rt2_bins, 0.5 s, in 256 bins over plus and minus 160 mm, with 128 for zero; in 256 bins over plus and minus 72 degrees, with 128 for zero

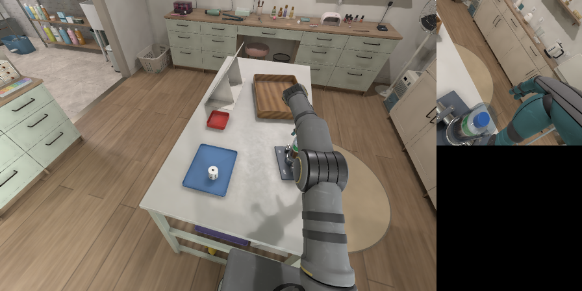R 649 -6 1013, 0 0 -100, 35 -94 0, 81, tips 13 -10 103, 18 89 104, 3 90 105. Base. Head 16 48. Camera 16 181 1555, 64 18 -74, 27 -96 0

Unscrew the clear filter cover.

0 134 129 99 128 128 128 19 128 132 129 128 122 129 128 127 128 128 128 128 128 128
